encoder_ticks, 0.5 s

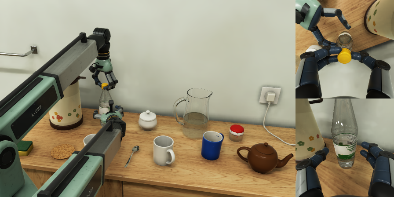R joints -41 75 220 93 -25 -9, 614 452 94, 39 90 -21, 92 -40 0, 80, tips 0 -49 145, 12 49 146, -12 48 146. L joints 28 101 243 0 -101 -105, 624 478 197, 0 0 -100, -22 98 0, 20, tips 0 20 129, 12 -15 129, -12 -19 130. Torso joints 583. Camera -32 -554 779, 59 66 -46, 75 -66 2
1585,2900,220,3107,1762,1944,80,0,-49,145,12,49,146,-12,48,146,2368,3200,243,2047,899,849,20,0,20,129,12,-15,129,-12,-19,130,583

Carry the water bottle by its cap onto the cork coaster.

1659,2917,151,3076,1672,1961,80,0,-49,145,12,49,146,-12,48,146,2374,3231,231,2047,866,844,6,0,4,119,12,-2,123,-12,-3,122,583
